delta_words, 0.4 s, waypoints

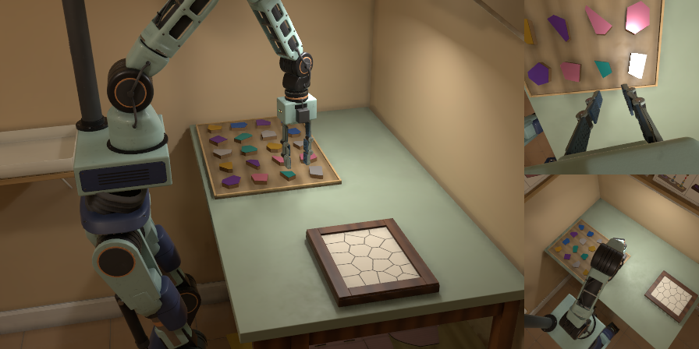R 74 817 1644, 0 100 0, 93 0 36, 46. Base. Camera 907, -1 47 89, 100 3 0

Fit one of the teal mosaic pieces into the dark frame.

R left 25 down 27 away 45 ccw 10 B500500500
